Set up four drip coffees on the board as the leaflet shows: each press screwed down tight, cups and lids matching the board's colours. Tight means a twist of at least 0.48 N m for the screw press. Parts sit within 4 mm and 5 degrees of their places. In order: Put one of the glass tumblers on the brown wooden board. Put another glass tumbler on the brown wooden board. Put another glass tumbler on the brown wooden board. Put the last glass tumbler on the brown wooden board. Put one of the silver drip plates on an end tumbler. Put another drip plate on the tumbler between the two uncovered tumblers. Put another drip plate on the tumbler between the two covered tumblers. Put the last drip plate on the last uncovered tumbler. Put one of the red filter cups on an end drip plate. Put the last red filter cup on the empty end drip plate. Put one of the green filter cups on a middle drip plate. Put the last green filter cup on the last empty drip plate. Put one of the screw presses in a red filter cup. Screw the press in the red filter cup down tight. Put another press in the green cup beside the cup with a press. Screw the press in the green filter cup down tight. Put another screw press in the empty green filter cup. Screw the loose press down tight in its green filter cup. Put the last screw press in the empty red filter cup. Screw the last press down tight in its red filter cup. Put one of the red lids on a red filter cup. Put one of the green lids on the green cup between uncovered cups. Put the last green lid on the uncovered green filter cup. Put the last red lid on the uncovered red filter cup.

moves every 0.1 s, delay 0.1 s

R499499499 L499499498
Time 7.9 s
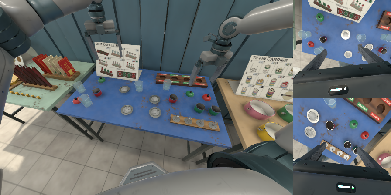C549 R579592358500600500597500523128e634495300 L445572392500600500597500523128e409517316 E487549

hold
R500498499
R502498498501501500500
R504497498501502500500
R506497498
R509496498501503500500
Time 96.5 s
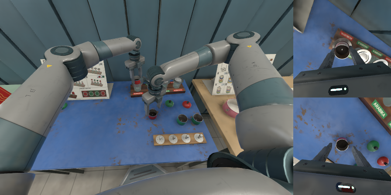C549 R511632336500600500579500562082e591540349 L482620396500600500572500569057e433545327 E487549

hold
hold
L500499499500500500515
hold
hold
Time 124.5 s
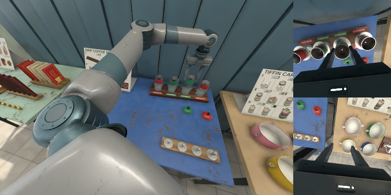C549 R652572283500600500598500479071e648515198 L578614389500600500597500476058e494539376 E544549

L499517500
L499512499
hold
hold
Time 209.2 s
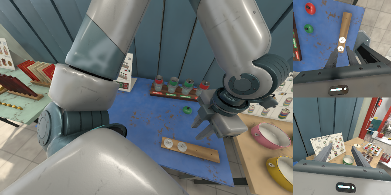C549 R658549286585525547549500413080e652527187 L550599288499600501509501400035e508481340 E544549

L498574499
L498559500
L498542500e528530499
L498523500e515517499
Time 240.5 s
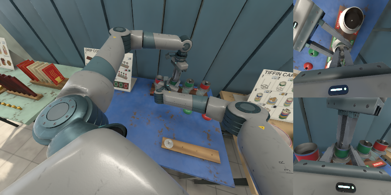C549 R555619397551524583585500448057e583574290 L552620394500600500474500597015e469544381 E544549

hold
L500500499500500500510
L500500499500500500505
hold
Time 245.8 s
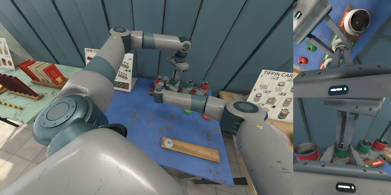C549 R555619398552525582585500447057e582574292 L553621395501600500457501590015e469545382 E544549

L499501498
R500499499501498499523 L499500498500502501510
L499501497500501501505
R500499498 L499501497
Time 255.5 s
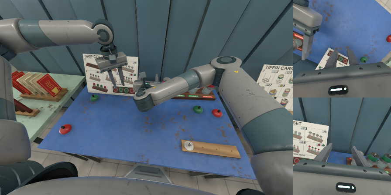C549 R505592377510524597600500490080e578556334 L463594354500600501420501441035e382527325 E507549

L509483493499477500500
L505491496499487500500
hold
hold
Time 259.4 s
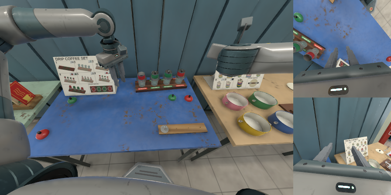C549 R592550371547524585587501451080e640525295 L464588353499600501439500421035e381521328 E507549

hold
hold
hold
hold
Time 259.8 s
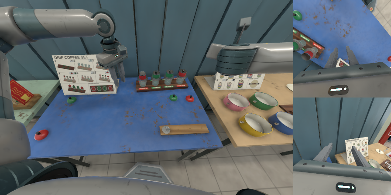C549 R593550371547524585587499451080e644525292 L465589353500600500439500421035e386521325 E507549

L500500499
hold
hold
hold
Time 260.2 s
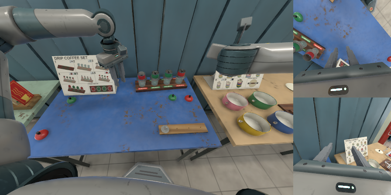C549 R593550371547524585587500451080e643525293 L465589353500600500439500421035e385521326 E507549

hold
hold
L504501496500497500500
L508505494500493500500
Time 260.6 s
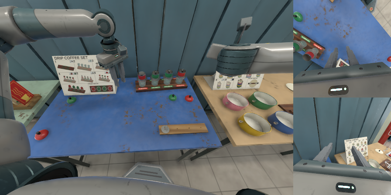C549 R593550371547524585587500451080e643525293 L465589353500600500439500421035e385521326 E507549

L518511488500485500500
L528516482500478500500
L540523474500468500500
L549529468500461500500e543496522
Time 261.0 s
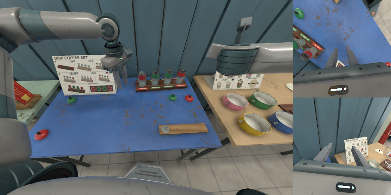C549 R593549371547524585587500451080e643525293 L470592350500600500451500413035e388521328 E507549

L556533464500455500500
L559535461500452500500
L561536460500450499500
L562537460500449499500
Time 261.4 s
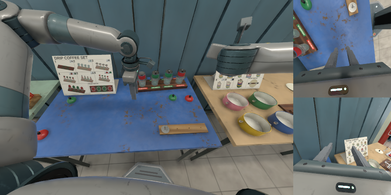C549 R593549371547524585587500451080e643525293 L490604338499600500503500400035e411519338 E507549

L561538460500449499500e577507519
L561538460500450499500
L559538461500451499500
L556537463500454499500
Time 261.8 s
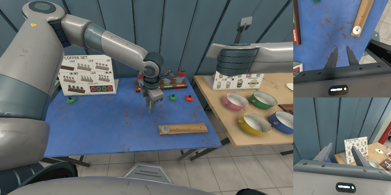C549 R593550371547524585587500451080e642525293 L511617325499600500558501418035e437522344 E507549

L549533468500459499500
L540528474500466499500
L528522481500476498500
L518516487500485498500
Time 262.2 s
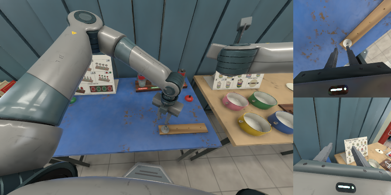C549 R593550371547524585587500451080e642525293 L525627316499600500586501449035e453527345 E507549

L508509493500492499500
hold
hold
hold
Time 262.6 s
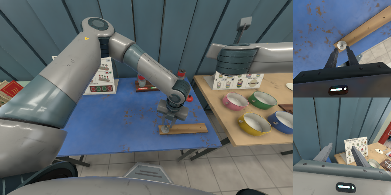C549 R593550371547524585587500451080e642525293 L530631313500600500592500462035e459530345 E507549

hold
hold
L498499499
L497499500
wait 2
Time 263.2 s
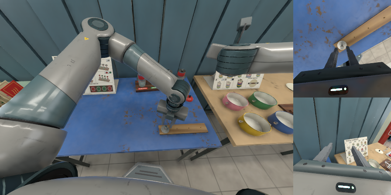C549 R593550371547524585587500451080e642525293 L530631313500600500592500462035e459531345 E507549

hold
hold
L499505498
L499511498
L499522498e507514501
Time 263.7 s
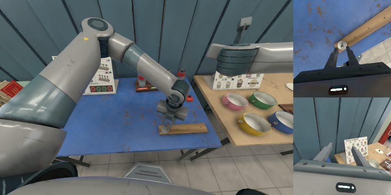C549 R593550371547524585587500451080e642525293 L530633313500600500592500461035e459532345 E507549

L499528498
L499530499
L499527499
L499521499
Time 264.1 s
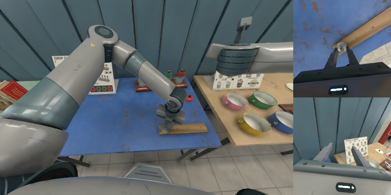C549 R593550371547524585587500451080e642525293 L530641313500600500592500462035e461536345 E507549

L499516499
hold
L499504499501500500465
hold
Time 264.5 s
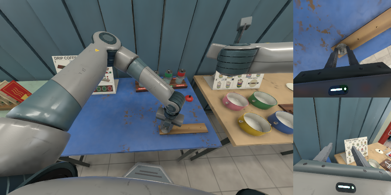C549 R593550371547524585587500451080e642525293 L530646312500600500592500461035e462541346 E507549

L499500499
hold
L499499499
L499490499
L499479501500499499500
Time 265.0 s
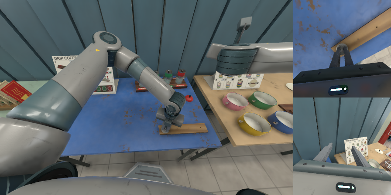C549 R593550371547524585587500451080e642525293 L530646312499600500592501461015e462541346 E507549

L496466508500494499500
L492460518500487500500
L485458534500475500500e466472500
L480459549500465500500e459472499
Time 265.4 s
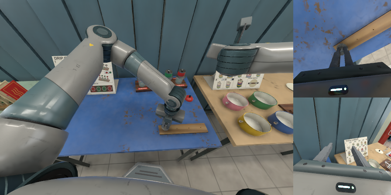C549 R593550371547524585587500451080e642525293 L529638315500600500594500467015e458535346 E507549

L474462562500456500500e453475498
L472464570500450500500e453479497
L470466574500447500500e457483496
L470469576500446500500e463485495
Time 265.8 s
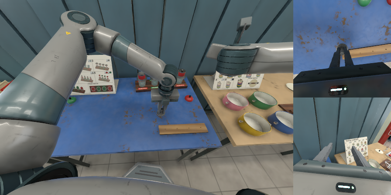C549 R593550371547524585587500451080e642525293 L522625333500600500599500512015e444526345 E507549

L469472576500445500500
L469474577501445500500
L469475578501445500500
L469477578501445500500
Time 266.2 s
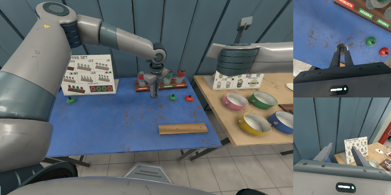C549 R593549371547524585587500451080e643525293 L511614362500600499567501574015e431521343 E507549

L469479578501444501500e501499500
L469482577501445501500e508500501
L470485574501447501500
L472488569502451501500
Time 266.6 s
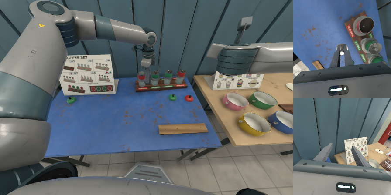C549 R593549371547524585587500451080e643525293 L502608385500600498517501599015e431521343 E507549

L476492558502458501500
L481496546502466501500
L487499532502477500500
L491502521501485500500
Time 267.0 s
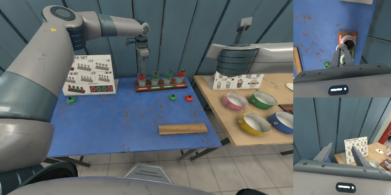C549 R593550370547524585587500451080e643525293 L493605407500600499462501592015e437525344 E507549

L495504512501491500500
L497504506
R499499499
hold
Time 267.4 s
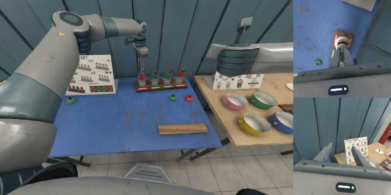C549 R593550370547524585587500451080e643525293 L491607412500600500452500588015e439527345 E507549

hold
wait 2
R493502501
R484506503
R468514508500499500500
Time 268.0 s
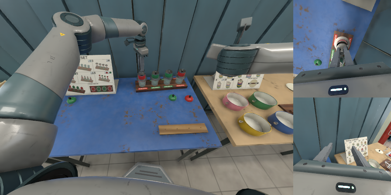C549 R593550371547524585587500451080e642525293 L491607412500600500452500588015e439527345 E507549

R453522513500498500500e463508542
R440530517500497500500e450511551
R431535519500496500500e438500552
R427537520e427484550
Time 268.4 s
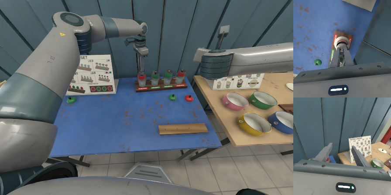C549 R580556375546524586588500453080e631527305 L491607412500600500452500588015e439527345 E507549

R426537520500496500500e415473544 L499499498
R427537520e411473538
R428538520500496500500e413486533
R429539520e420505530
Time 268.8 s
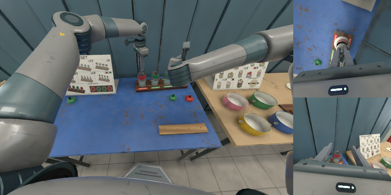C549 R556569381543523587590500456080e605520321 L491607412500600500452500588015e439527345 E507549

R429540520499496500500e427521526
R429541520499496500500e433533523
R429541520499496500500e436539519
R430542519500496501500e438541515
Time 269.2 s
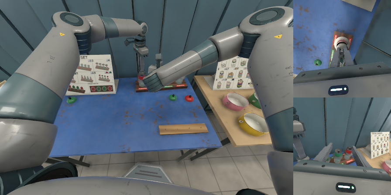C549 R532582389540523589591500459080e579524330 L491607412500600500452500588015e439527345 E507549

R430542519500496501500e438541510
R431544519500496501500e438543505
R433545519500496500500e443550502 Le506502500
R439545517500496500500
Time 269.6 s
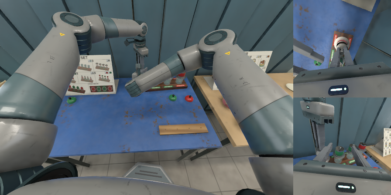C549 R506599396537524590593500462080e552541334 L491607412500600500452500588015e439527345 E507549

R448542515500496500500
R463536510
R478527506
R491515502
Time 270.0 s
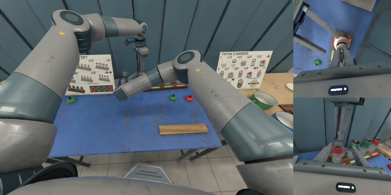C549 R490612401534523591594500465080e540553332 L491607412500600500452500588015e440526345 E507549

hold
hold
R501499500
hold
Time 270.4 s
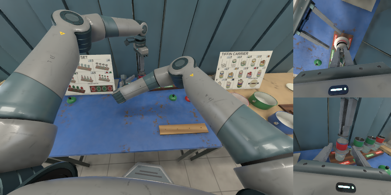C549 R488616401533524591594500466080e538557332 L491607412500600500452500588015e440526345 E507549

hold
R503500504
R506502509
R510504519e509512501
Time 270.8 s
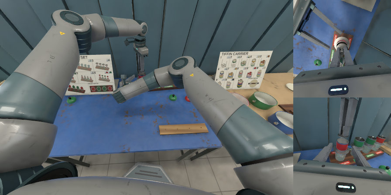C549 R488616402533524591594500466080e538557332 L491607412500600500452500588015e440526345 E507549

R512506526e510517501
R512507527e511515500
R510506524e505511500
R508503518
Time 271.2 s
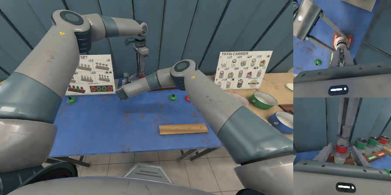C549 R491618410534524591594500465080e541561332 L491607412500600500452500588015e440526345 E507549

R506502513
R504500508
hold
hold
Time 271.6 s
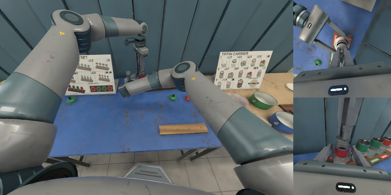C549 R493619416533524591594500466080e542562332 L491607412500600500452500588015e439526345 E507549

R501499499
R501499499500500500469
hold
hold
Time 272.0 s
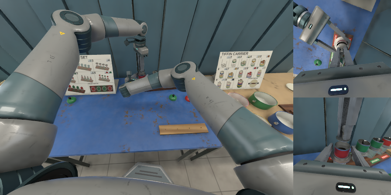C549 R493619416533524591594500466060e542562332 L491607412500600500452500588015e439526345 E507549

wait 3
L502502498
L503505498
L503511498
L502516498
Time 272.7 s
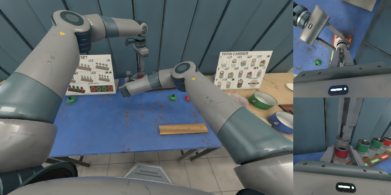C549 R493619416533524591594500466057e542562332 L491608412500600500452500588015e440527345 E507549

L501522498
L500526498
L500524499
L500520499
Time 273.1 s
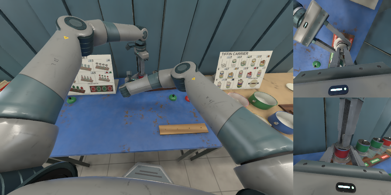C549 R493619416533524591594500466057e542562332 L492614412500600500452500588015e440531346 E507549

L501514498
L501509498
L501505498
hold
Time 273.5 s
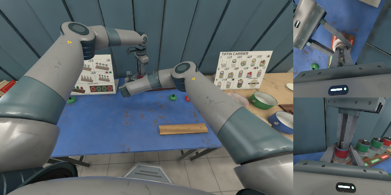C549 R493619416533524591594500466057e542562332 L492621412500600500452500588015e440534346 E507549

hold
L501500499500523500500e505506501
Re502508500 L501500499500546500500
L501500499500566500500
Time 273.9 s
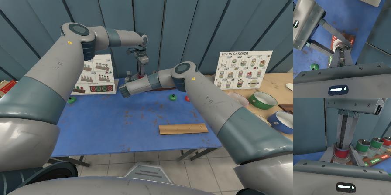C549 R493620416533524591594500466057e542563332 L492621412500600500462500592015e440535346 E507549

Re506512500 L501500499501572500500e501510503
R501499499 L501500499500573500500
L501500500500573500500
R501499499 L501500500500573500500e503511501
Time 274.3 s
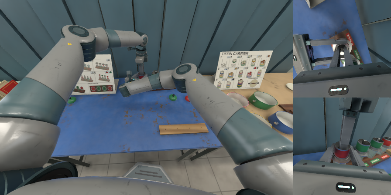C549 R493619416533524591594500466057e543565332 L492621412500600500531500595015e439536346 E507549

L501500500500574500500
L501500499500574500500
L501500499500574500500e502509500
L501500499500573500500
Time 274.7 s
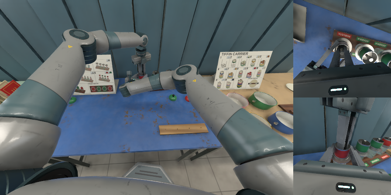C549 R493620416533524591594500466057e543566332 L492621412500600500592500540015e438539347 E507549

L501500499500573500500
L501500499500573500500
L501500499500574500500e503510501
L501500499500574500500
